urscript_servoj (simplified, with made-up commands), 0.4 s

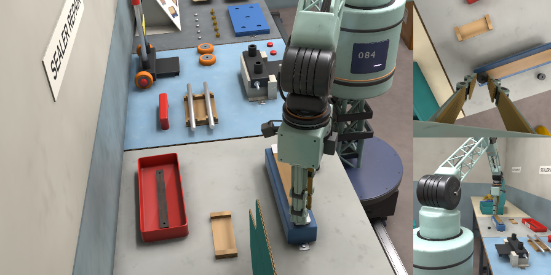R joints 27 55 77 0 48 -89, 867 -420 896, 0 0 -100, -88 47 0, 36. Torso joints 158. Camera 1638 -638 1684, -80 3 -59, 9 99 -8
servoj([0.4658, 0.9655, 1.3452, 0.0015, 0.8327, -1.5502])
rq_move(203)
set_torso([0.158])

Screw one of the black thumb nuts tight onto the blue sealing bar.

servoj([0.4657, 0.9656, 1.3449, 0.0008, 0.8332, -1.7855])
rq_move(234)
